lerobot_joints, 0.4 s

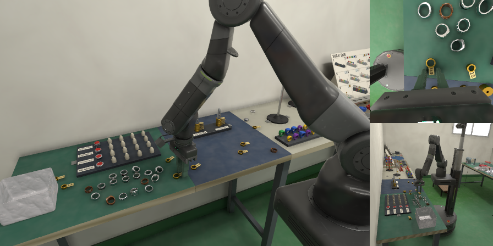R joints -52 53 92 7 33 118, 396 351 816, -3 8 -100, 95 30 0, 24. Torso joints 485. Base. Camera -235 500 1358, 86 -23 -47, -27 -96 -3
{"j1.pos": -52.0, "j2.pos": 52.5, "j3.pos": 92.1, "j4.pos": 7.4, "j5.pos": 33.0, "j6.pos": 118.3, "grip.pos": 22, "t1.pos": 485.0, "forward.pos": 0.0, "left.pos": 0.0, "turn_left.pos": 0.0}

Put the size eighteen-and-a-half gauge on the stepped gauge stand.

{"j1.pos": -52.1, "j2.pos": 52.7, "j3.pos": 92.4, "j4.pos": 7.4, "j5.pos": 32.1, "j6.pos": 118.4, "grip.pos": 0, "t1.pos": 485.0, "forward.pos": 0.0, "left.pos": 0.2, "turn_left.pos": 0.0}
